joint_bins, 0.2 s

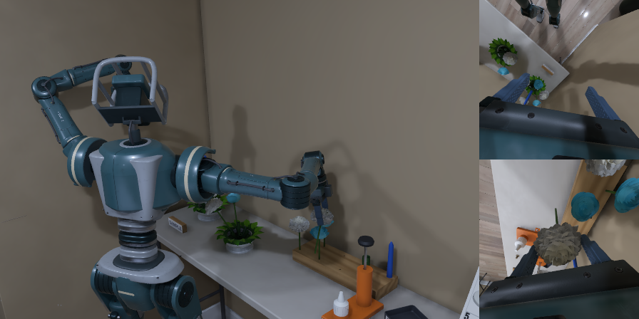R joints 102 99 -103 108 -102 93 -83, 308 -549 258, -5 -18 -98, 100 3 -6, 81. L joints -10 139 44 101 143 -100 40, 339 241 575, 0 0 -100, 0 100 0, 110. Torso joints 485. Base. Camera -1234 -926 1037, 86 38 -33, 39 -92 -5

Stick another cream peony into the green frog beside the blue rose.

125 111 132 139 141 129 131 182 128 128 128 128 128 128 128 255 128 128 128 128
